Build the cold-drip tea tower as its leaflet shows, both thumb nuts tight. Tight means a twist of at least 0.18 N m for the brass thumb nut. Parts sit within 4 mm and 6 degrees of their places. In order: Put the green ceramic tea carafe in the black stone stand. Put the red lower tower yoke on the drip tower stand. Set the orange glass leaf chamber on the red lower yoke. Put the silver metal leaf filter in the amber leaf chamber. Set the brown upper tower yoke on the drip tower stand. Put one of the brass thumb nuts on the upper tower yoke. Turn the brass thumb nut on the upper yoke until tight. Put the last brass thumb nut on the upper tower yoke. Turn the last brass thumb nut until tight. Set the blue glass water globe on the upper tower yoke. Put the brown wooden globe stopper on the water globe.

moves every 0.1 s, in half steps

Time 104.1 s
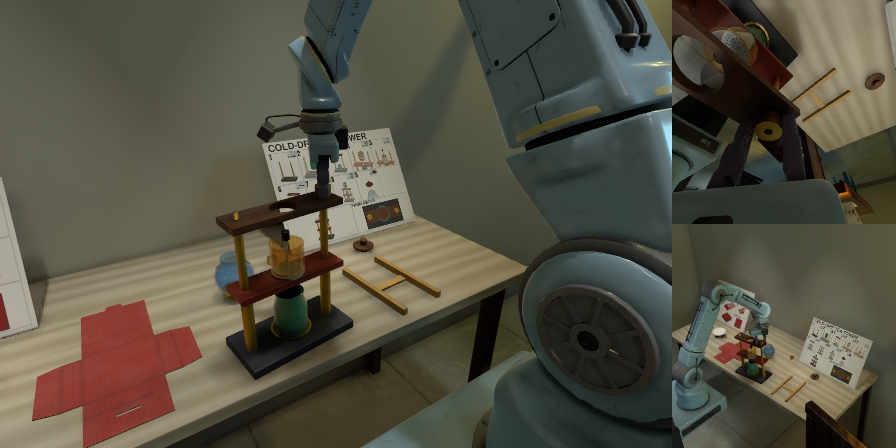C523 R492552410500600500479500598036e521452351

R485500493499386498500e526502516
R486500491499386498500e526500516
R489500488500388500500e523500511
R491500487500386500500e523498508
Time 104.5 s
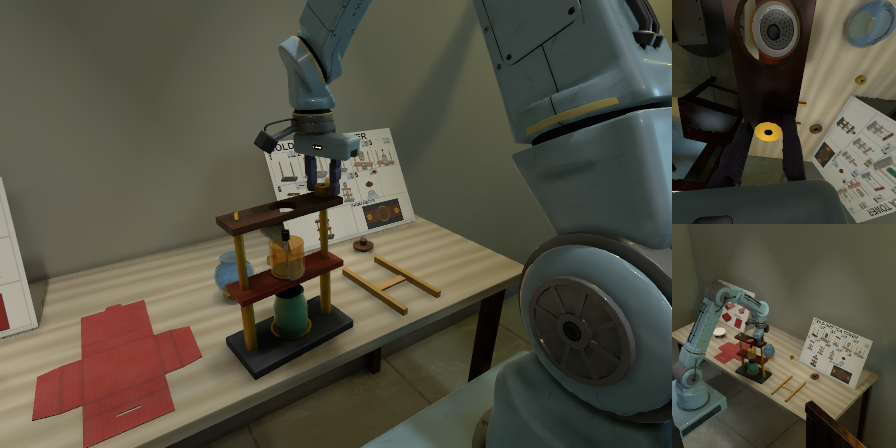C523 R489552407500600500411500546036e527452354

R495500486500384500500e526498508
R498500484500386500500e526498508
R503500483500386500500e527498507
R505500484500386500500e529498506
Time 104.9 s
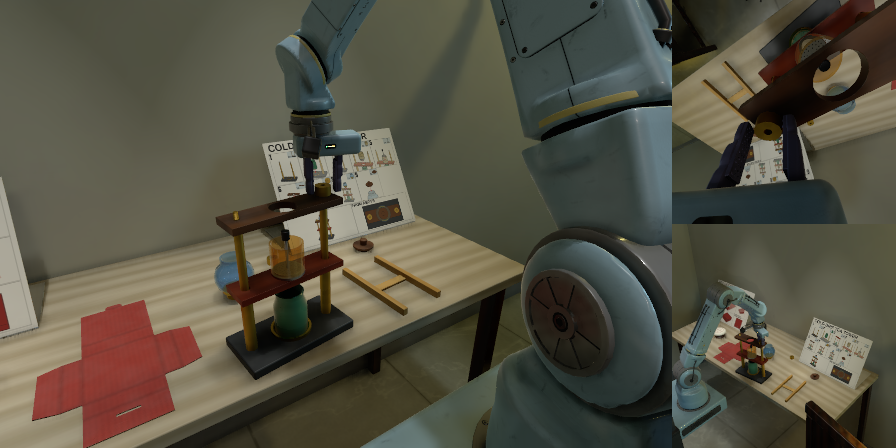C523 R489552404500600500408500461036e532452356

R508500487500388500500e530500508
R509500489500390500500e530502508
R513502491500392500500e531502509
R515502494500390500500e534502513
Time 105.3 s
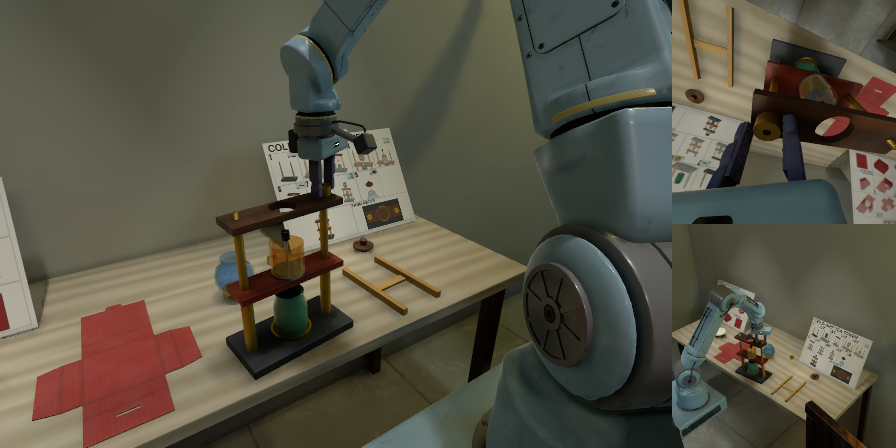C523 R491552402500600500467500405036e539452358

R516500498500392500500e534504513
R516500501500392500500e535508514
R514500502500394500500e536510516
R514500505500394500500e536512519
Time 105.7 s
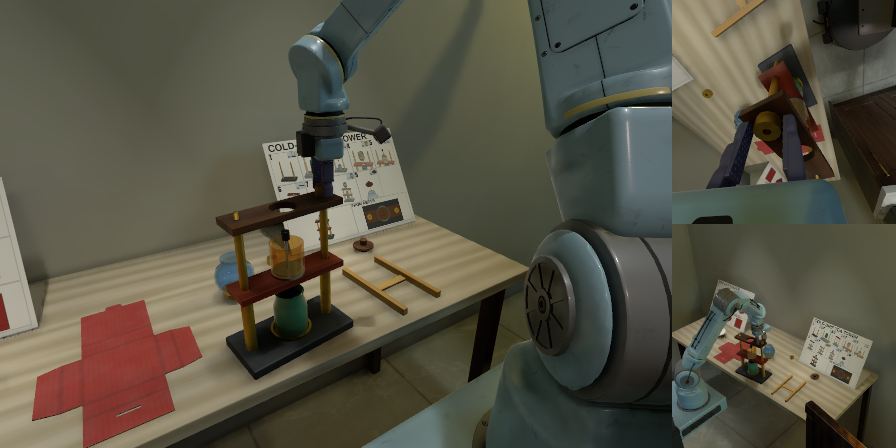C523 R495552402500600500547500412036e547454361

R511500509500396500500e534514520
R511500512500396500500e532516521
R508500514500396500500e532518524
R505500514500398500500
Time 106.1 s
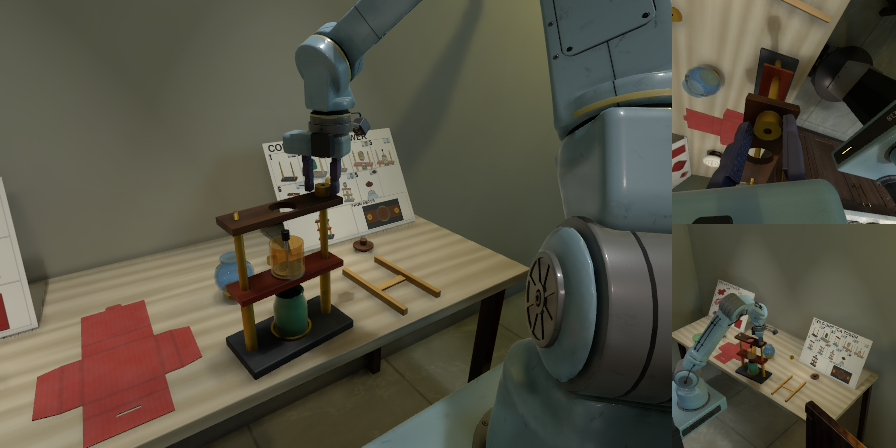C523 R496552404500600500596500473036e554457366

R502502513500396500500e541536539
R501502514499392498500e564566565
R497500517500396500500e566580571
R493500510500416500500e536556546
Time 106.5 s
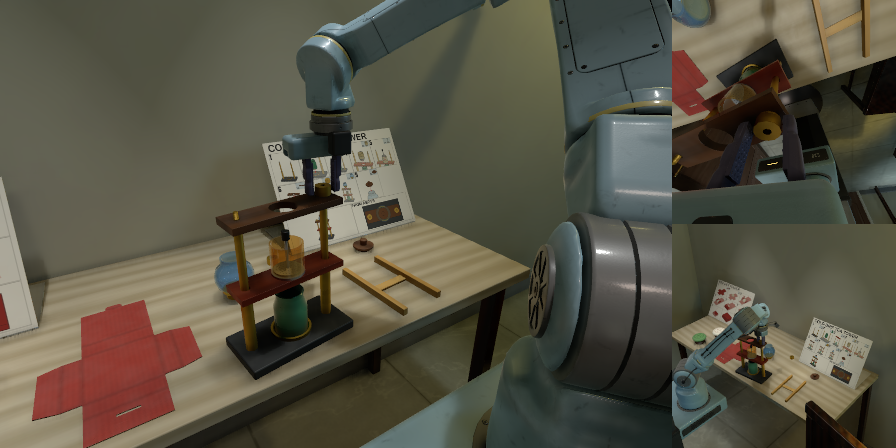C523 R496552408500600500587500549036e566469378

R490500503500442500500
R493500500500472500500
hold
hold
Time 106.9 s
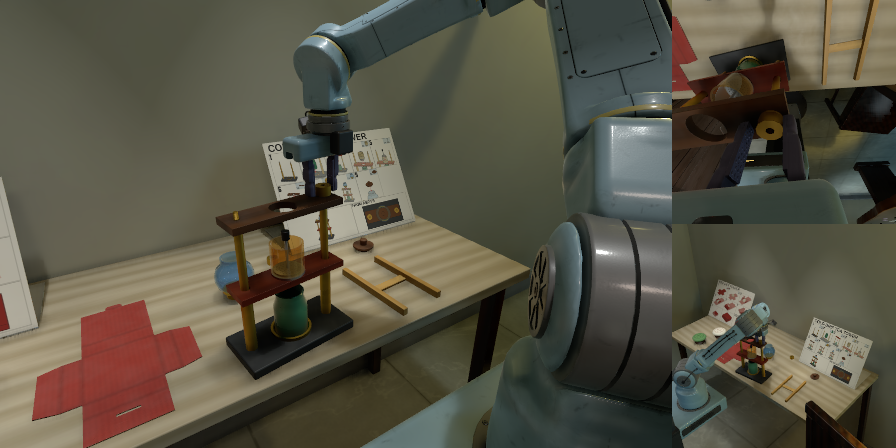C523 R495552408500600500576500565036e567473380

R500500497500524500465
R501500494500552500500
R502502489498580501500e465452461
R502502486498600501500e434422432
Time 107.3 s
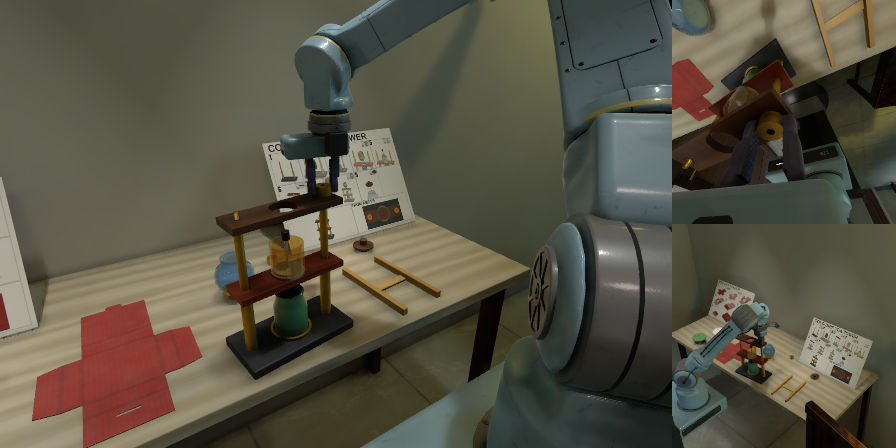C523 R496553406500600500597500524027e564467376

R501500487500608500500e434432437
R498500487500608500500e456458456
R496500488500602500500e469476471
R495500489500602500500e470480475
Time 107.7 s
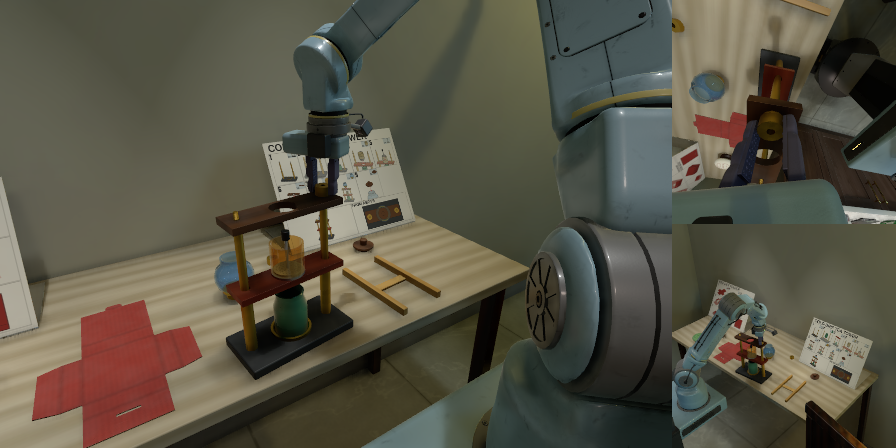C523 R495553404500600500585500447026e553457366

R493500490500604500500e469482478
R491500491500606500500e469484478
R488500494500606500500e468488479
R488500497500606500500e467490482
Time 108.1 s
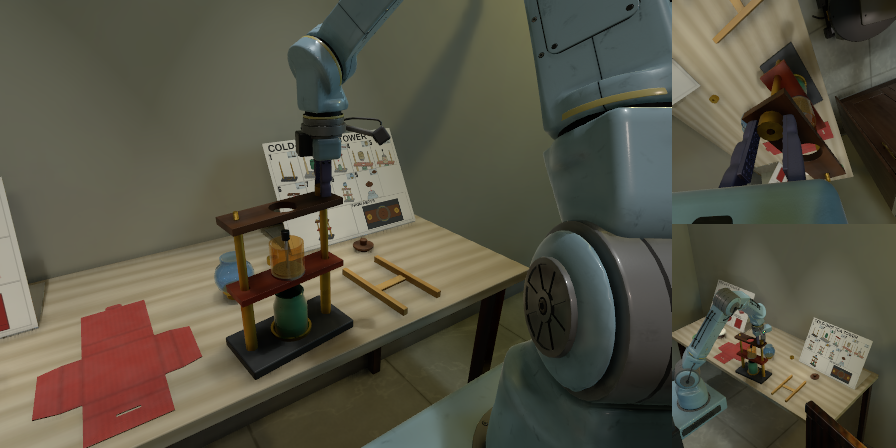C523 R494553402500600500530500404026e546454361

R489500498500608500500e468490483
R488500501500606500500
R490500503500608500500
R489500505500610500500
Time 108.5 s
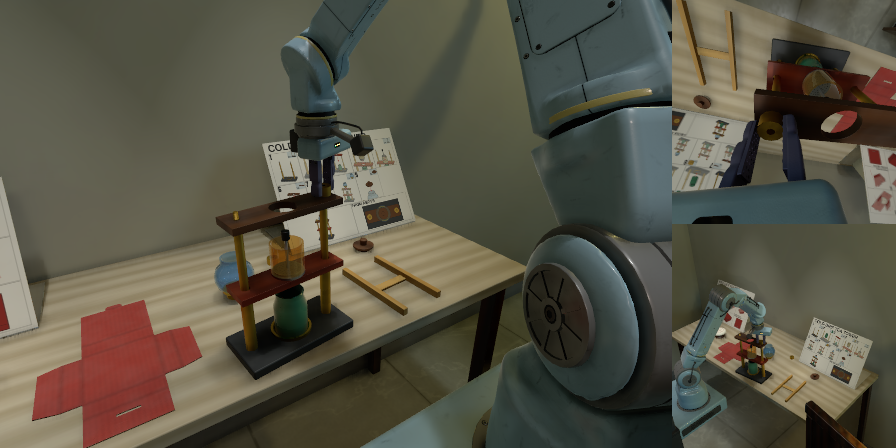C523 R491553403500600500441500419026e538452358

R491500509500612500500
R494500509500614500500
R495498511500614500500
R498498511500614500500
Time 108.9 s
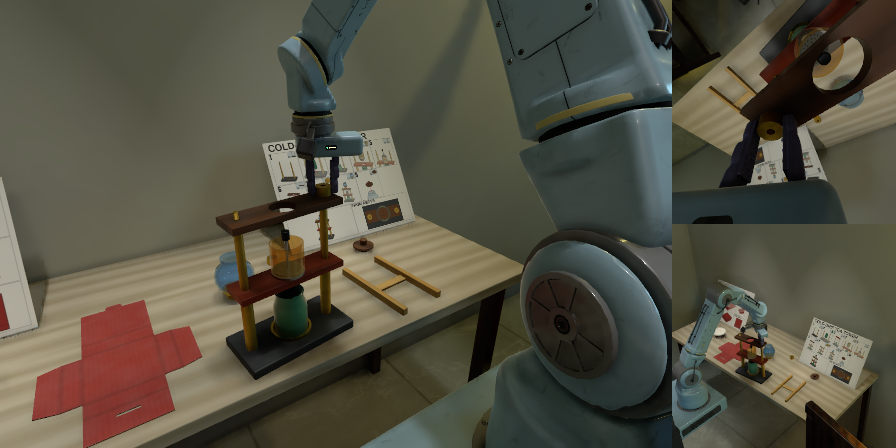C523 R489553405500600500400500493026e531452355

R500498510500600500500
R502498506500572500500e490500497
R502498503500548500500
R502498503500538500500
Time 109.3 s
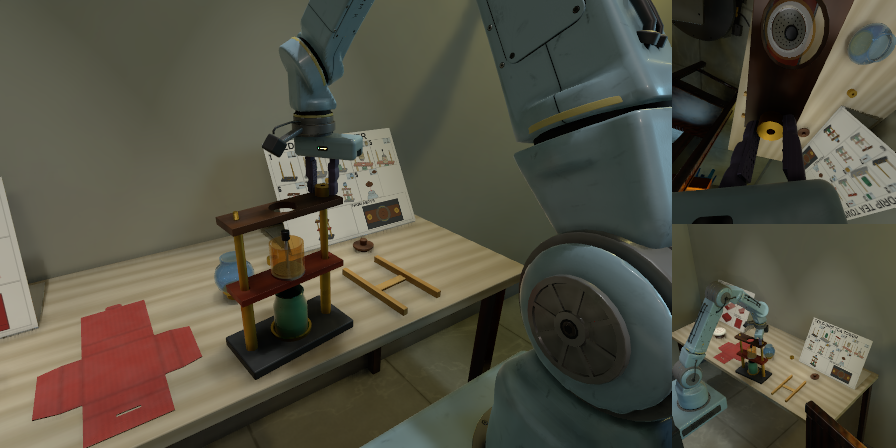C523 R490553407500600500408500539026e528452355

R501498502500536500500
R501498502500538500500
R504498502500550500500
R506498505501578502500
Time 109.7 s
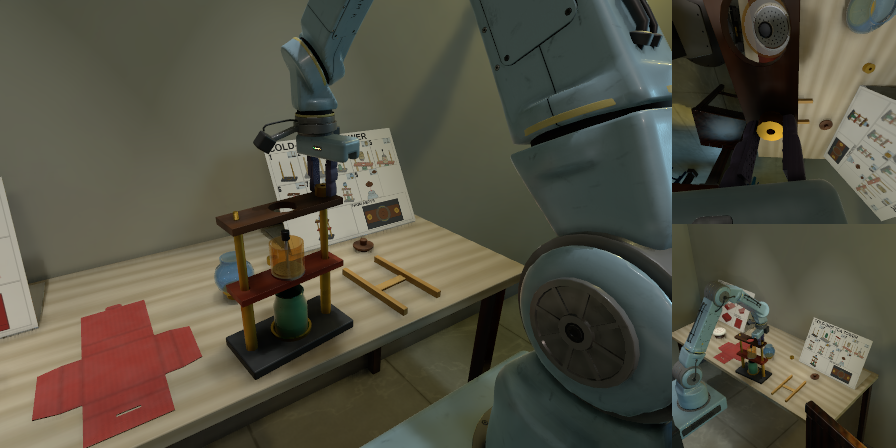C523 R490553408500600500425500567026e526452354

R511498505501602502500
R512500503500612500500
R513500501500612500500
R513500498500610500500
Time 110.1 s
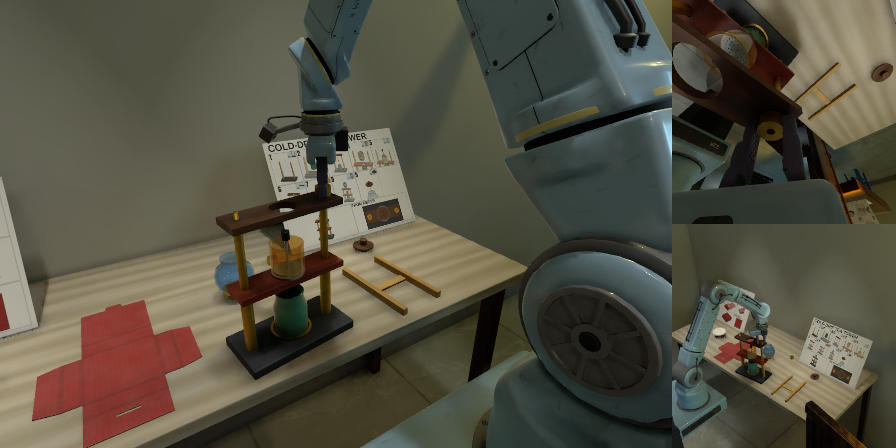C523 R493553409500600500508500600026e521452351

R511500495500612500500
R511500492500612500500e483498483
R509500491500604500500e485498483
R506500491500582500500
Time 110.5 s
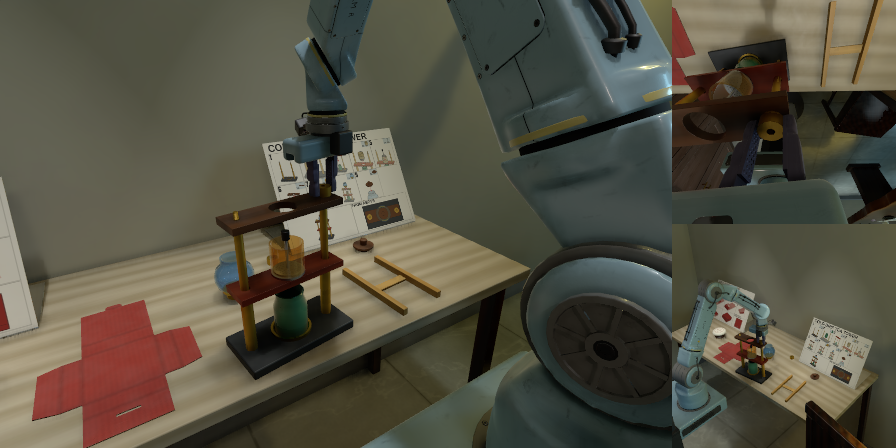C523 R495553408500600500577500563026e516452347

R504498495500546500510
R502498503500496500509
R500500507500448500500
R494502509500412500500
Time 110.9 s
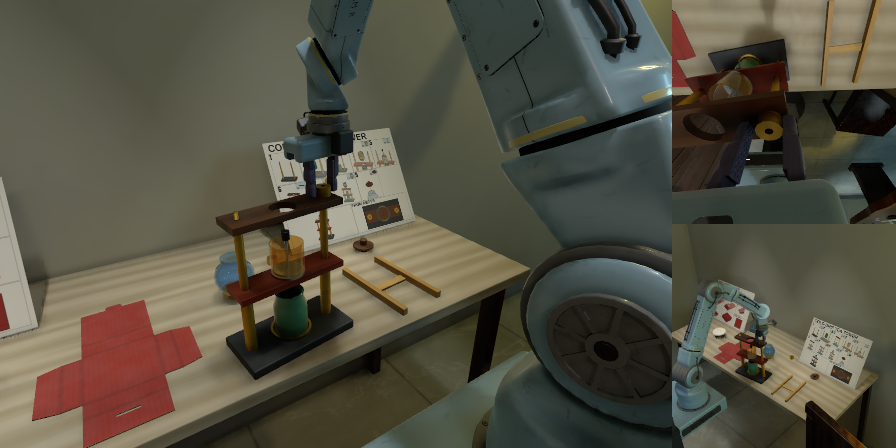C523 R495553408500600500574500568036e516452347

R489500508500394500500
R486500508500388500500
R485500503500388500500
R484500499500388500500
